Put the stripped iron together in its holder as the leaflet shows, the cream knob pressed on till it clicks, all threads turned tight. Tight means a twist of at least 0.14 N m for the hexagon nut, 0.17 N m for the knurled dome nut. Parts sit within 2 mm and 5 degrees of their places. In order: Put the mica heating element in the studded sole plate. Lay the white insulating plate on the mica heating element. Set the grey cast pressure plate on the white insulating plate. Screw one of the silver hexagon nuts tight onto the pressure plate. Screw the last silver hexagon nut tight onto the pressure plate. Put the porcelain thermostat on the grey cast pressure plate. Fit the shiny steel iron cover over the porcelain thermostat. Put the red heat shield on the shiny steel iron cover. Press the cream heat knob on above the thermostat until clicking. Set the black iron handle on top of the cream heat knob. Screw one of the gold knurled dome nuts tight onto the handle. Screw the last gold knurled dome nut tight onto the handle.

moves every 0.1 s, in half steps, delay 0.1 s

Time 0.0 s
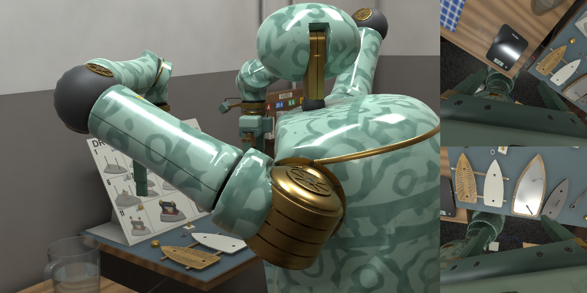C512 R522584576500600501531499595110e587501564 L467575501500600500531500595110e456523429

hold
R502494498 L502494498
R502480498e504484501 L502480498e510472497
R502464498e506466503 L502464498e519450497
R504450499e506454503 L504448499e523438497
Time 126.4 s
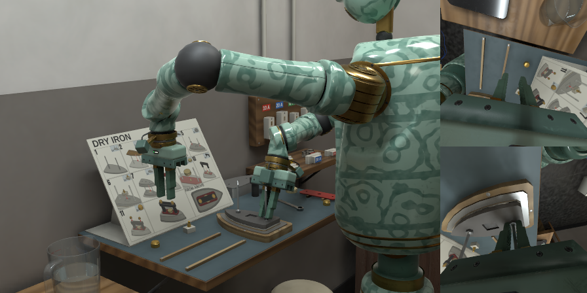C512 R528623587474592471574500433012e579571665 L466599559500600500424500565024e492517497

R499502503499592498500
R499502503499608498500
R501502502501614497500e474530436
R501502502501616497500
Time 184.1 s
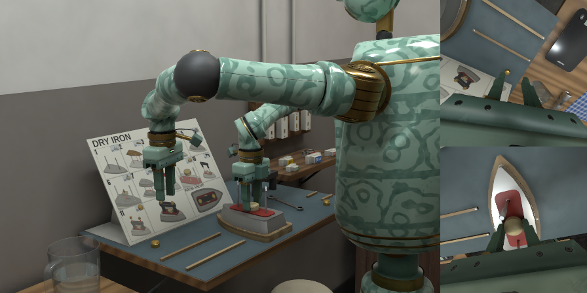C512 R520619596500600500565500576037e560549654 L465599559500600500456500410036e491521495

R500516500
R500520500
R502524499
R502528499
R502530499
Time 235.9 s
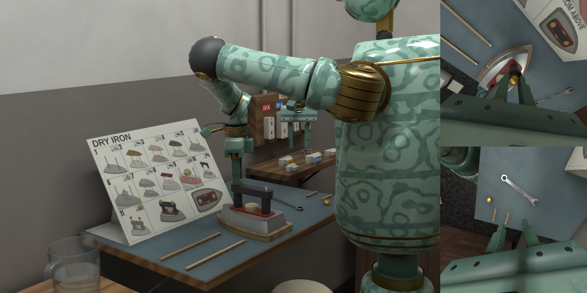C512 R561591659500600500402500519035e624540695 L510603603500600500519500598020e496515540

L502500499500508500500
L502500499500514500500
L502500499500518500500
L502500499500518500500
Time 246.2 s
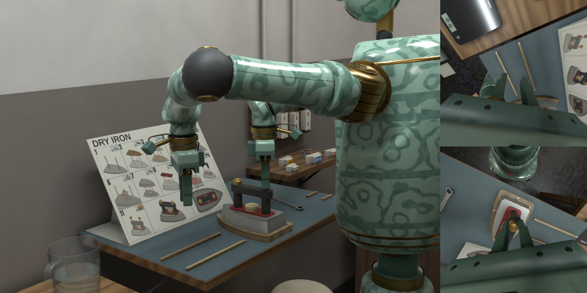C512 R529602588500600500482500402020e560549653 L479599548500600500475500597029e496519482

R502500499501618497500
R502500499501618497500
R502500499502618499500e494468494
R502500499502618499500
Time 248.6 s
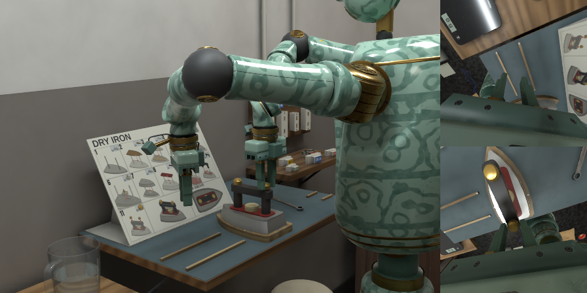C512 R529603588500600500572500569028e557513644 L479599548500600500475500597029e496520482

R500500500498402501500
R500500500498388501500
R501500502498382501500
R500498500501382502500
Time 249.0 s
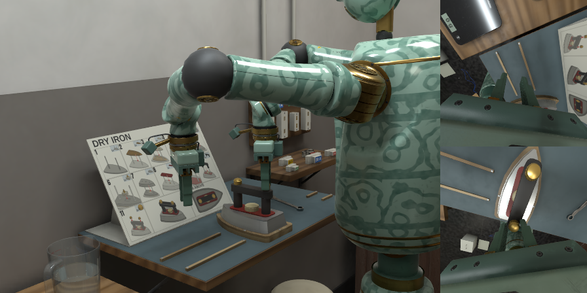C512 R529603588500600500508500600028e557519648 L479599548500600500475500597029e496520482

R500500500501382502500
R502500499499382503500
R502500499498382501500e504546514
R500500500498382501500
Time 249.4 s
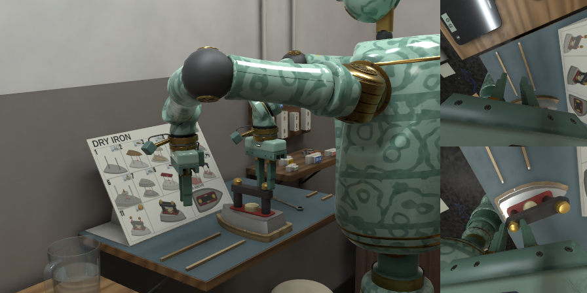C512 R529603588500600500430500572028e557528651 L479599548500600500475500597029e496520482

R500500500501382502500
R502498499499382503500
R502500499499380503500
R501500502500380500500
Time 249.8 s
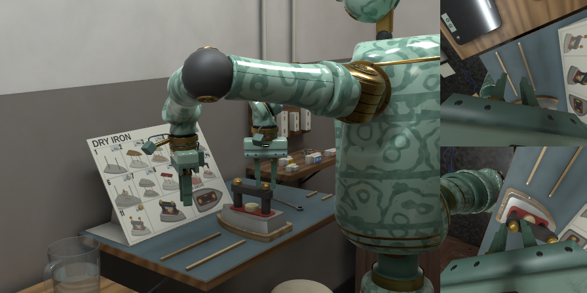C512 R529602588500600500400500494028e558536653 L479599548500600500475500597029e496520482

R501500502501382502500e505542501
R502500499499382503500
R502500499498382501500
R500498500498382501500
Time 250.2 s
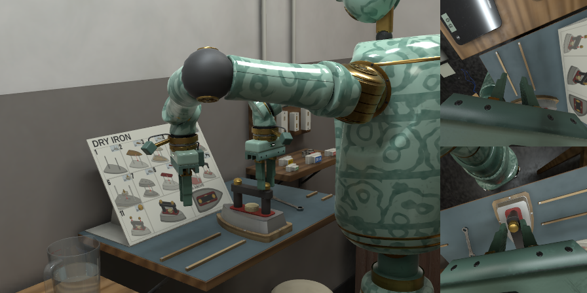C512 R529603588500600500439500421028e559545654 L479599548500600500475500597029e496520482

R500500500499382503500
R502500499499382503500e508540493
R502500499501392502500
R502500499500410500489
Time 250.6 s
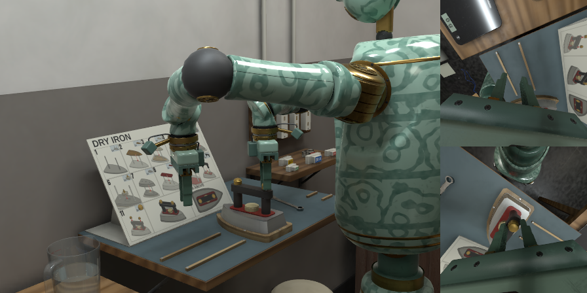C512 R529602588500600500519499402028e560552653 L479599548500600500475500597029e496520482

R500500500500442500500
R500498500498480501500
R500498500500528500494
R500498500500570500500
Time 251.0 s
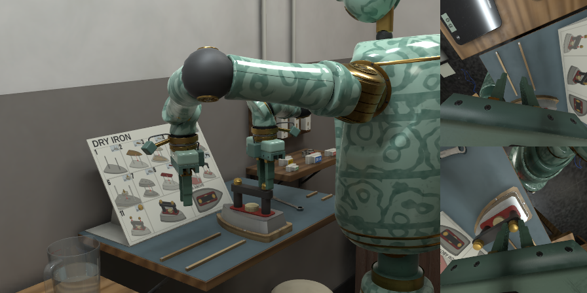C512 R529603588500600500549500413021e561556652 L479599548500600500475500597029e496519482

R500498500500600500500e494474506
R500498500502614499500
R500498500502618499500
R500498500502620499500
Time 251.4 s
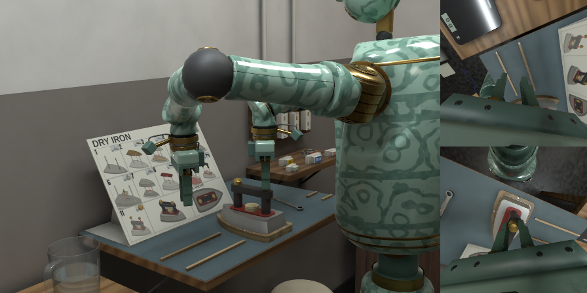C512 R529603588500600500479500402021e560550653 L479599548500600500475500597029e496520482

R500498500502620499500e495468499
R500498500502620499500
R502498499501622497500
R502498499501622497500
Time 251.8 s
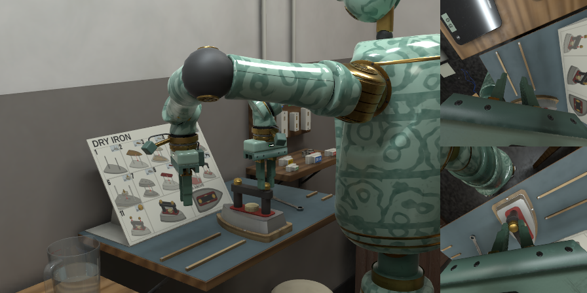C512 R529603588499600500412499453021e559543654 L479599548500600500475500597029e496519482

R502498499501620497500
R502500499502620499500
R502500499502620499500
R502500499501620497500e496466493
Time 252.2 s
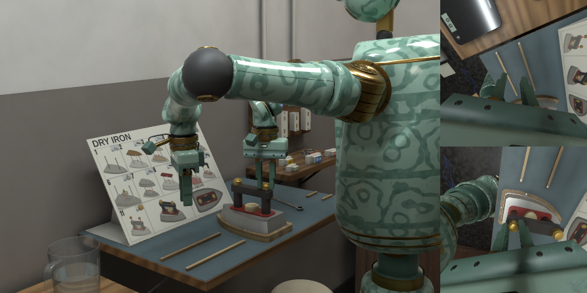C512 R529603588499600500407499537021e558534653 L479599548500600500475500597029e496519482

R502500499501620497500
R502498499501620497500
R502500499499622498500
R502500499500622500500
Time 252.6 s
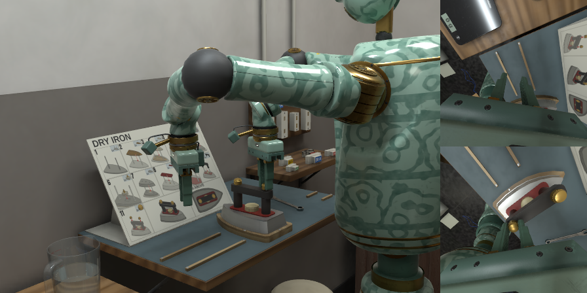C512 R529603588500600500469500595021e557526651 L479599548500600500475500597029e496520482

R502500499502620499500
R502500499501618497500e500466484
R501500497501608497500
R501500497502592499500
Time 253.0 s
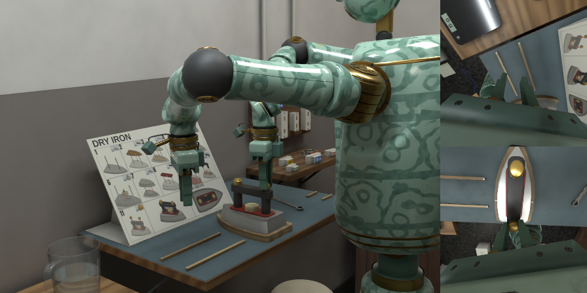C512 R529603588500600500552500586021e557517647 L479599548501600500475500597029e496520482

R501498497500556500500
hold
hold
hold
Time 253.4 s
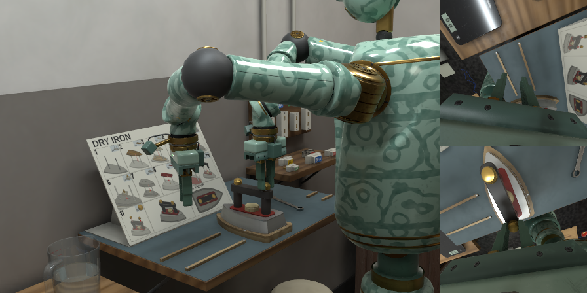C512 R529603588500600500577500564021e557513645 L479599548501600500475500597029e496520482

R501498497500496500510
R501498497500486500507
R500498500500458500500
R501500502498426501500
R501500502498402501500
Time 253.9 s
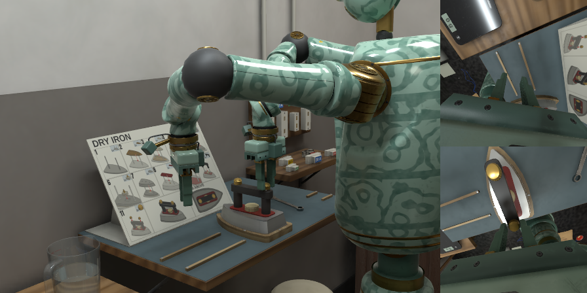C512 R529603587500600500568499573028e557514645 L479599548500600500475500597029e496519482

R500500500499388503500
R500500500499382503500
R500500500501382502500
R500498500500382500500
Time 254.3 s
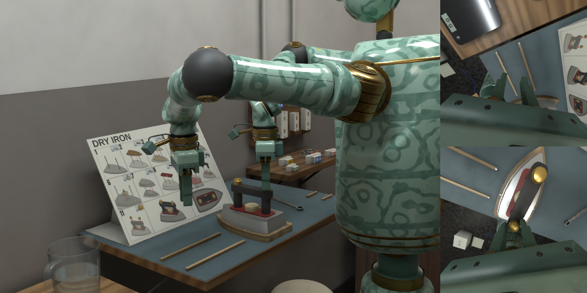C512 R529603588500600500498500600028e557522649 L479599548500600500475500597029e496519482

R500498500500382500500
R502500499498380501500
R503500501499380503500
R503500501499382503500
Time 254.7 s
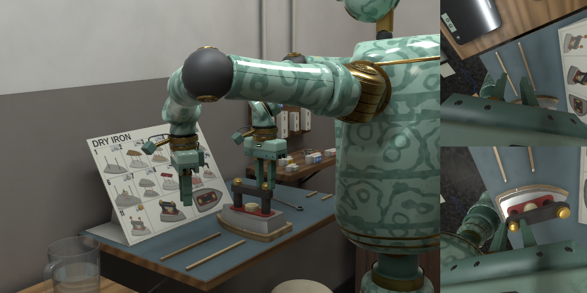C512 R529603588500600500423500564028e557530652 L479599548500600500475500597029e496519482

R500500500499382503500e505542509
R500500500500382500500
R500500500500382500500
R502498499499382503500
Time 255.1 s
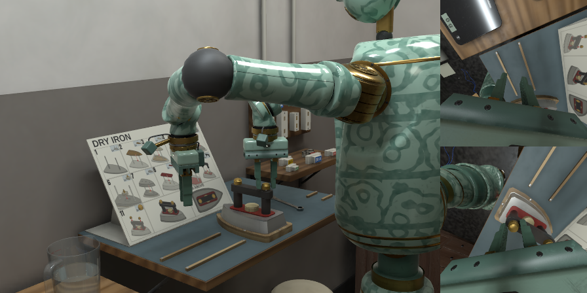C512 R529603588500600500401500484028e558538653 L479599548500600500475500597029e496520482

R502500499499382503500e507542500
R502500499499380503500
R500500500498380501500
R500500500498382501500
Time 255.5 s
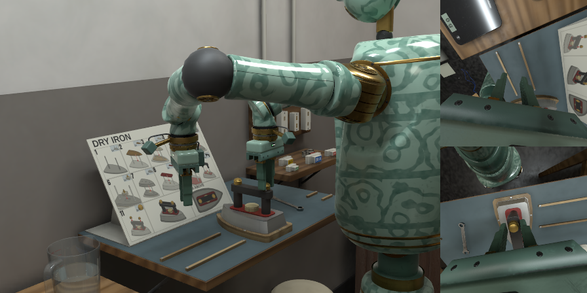C512 R529603588500600500448500415028e559546653 L479599548500600500475500597029e496519482

R500500500499384503500e506538494
R502500499499394503500
R502500499501410502489
R502498499500442500500
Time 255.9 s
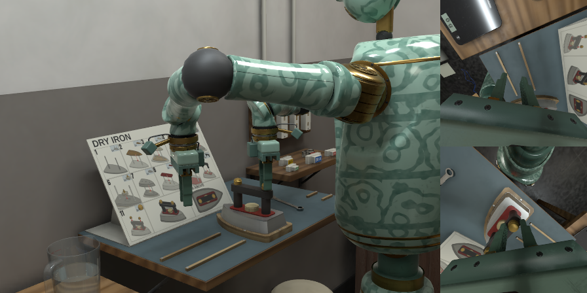C512 R529603588500600499527499404028e561554653 L479599548501600500475500597029e496520482

R502498499500478500500
R502498499500528500500
R502498499500570500494e498484504
R502498499500600500500
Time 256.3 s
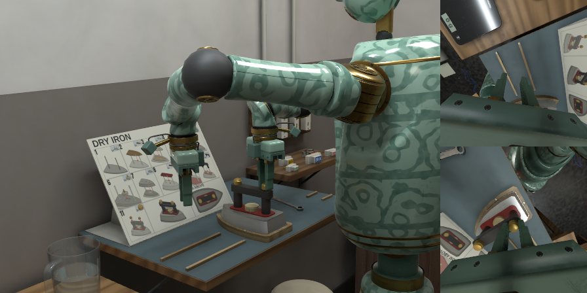C512 R529603588500600500544500410021e561555652 L479599548500600500475500597029e496520482

R502498499502612499500
R502498499501618497500
R502498499501620497500e492462502
R502500499501622497500
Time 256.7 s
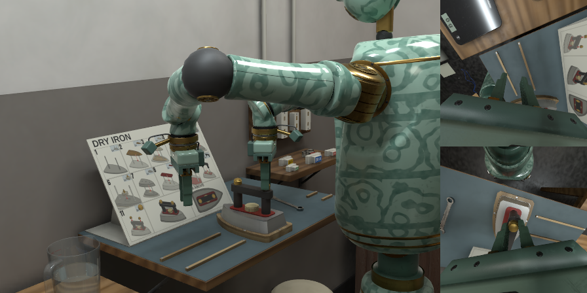C512 R529603588500600500469500405021e560548653 L479599548500600500475500597029e496519482

R502500499502620499500
R502498499502620499500e494464497
R502498499501620497500
R501498497501622497500
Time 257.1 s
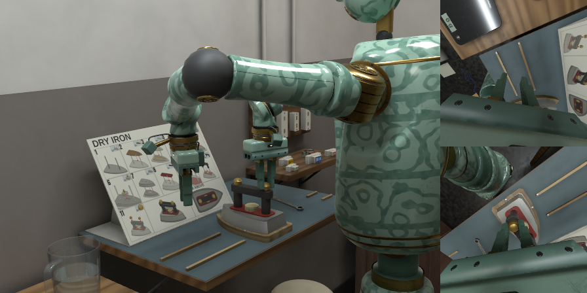C512 R529603588499600500407499463021e558540654 L479599548500600500475500597029e496520482

R501500497501622497500
R501500497502620499500
R501500497502620499500e497466490
R501500497499620498500
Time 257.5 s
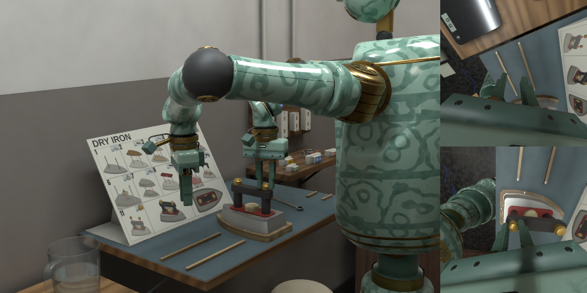C512 R529603588500600500412499547021e557532652 L479599548500600500475500597029e496520482

R501500497499620498500
R502500499499620498500
R502500499501622497500
R501500497502620499500
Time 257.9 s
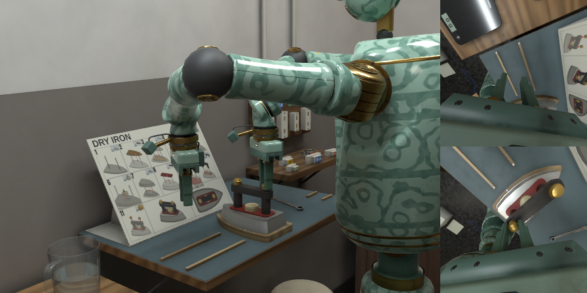C512 R529603588500600500479500598021e557524650 L479599548500600500475500597029e496519482

R501500497502618499500
R501500497500608500500
R501498497500592500500
R502498499500556500500
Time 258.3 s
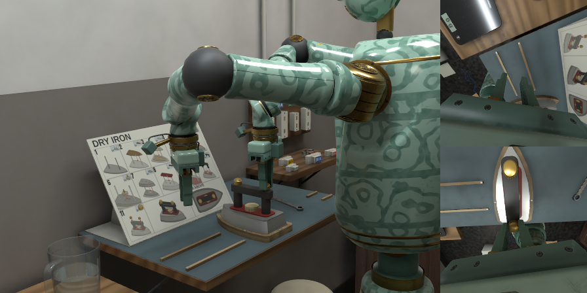C512 R529603588500600500559500581021e557515646 L479599548500600500475500597029e496519482

hold
hold
R501498497500500500500
hold
R501498497500498500510
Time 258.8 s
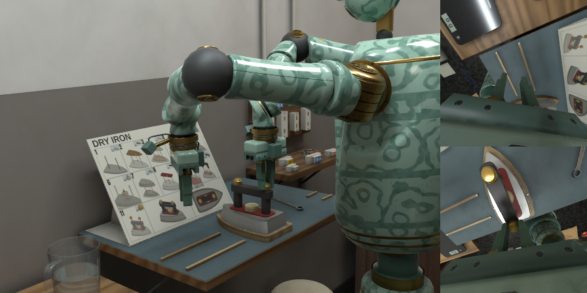C512 R529603588500600500577500564021e557512644 L479599548500600500475500597029e496519482

R501498497500496500507
R500500500500486500500
R501500502500458500500
R501500502500428500500
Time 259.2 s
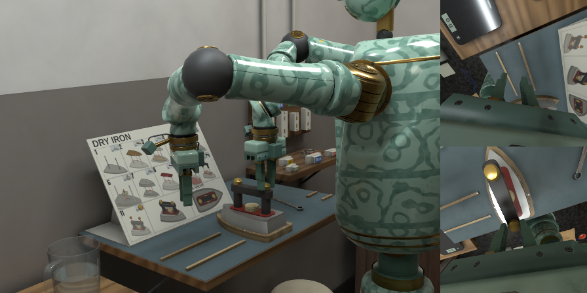C512 R529603588500600500572500569028e557513644 L479599548500600500475500597029e496519482

R500500500500402500500
R500498500498388501500
R501498502499382503500e501548522
R501500502499382503500
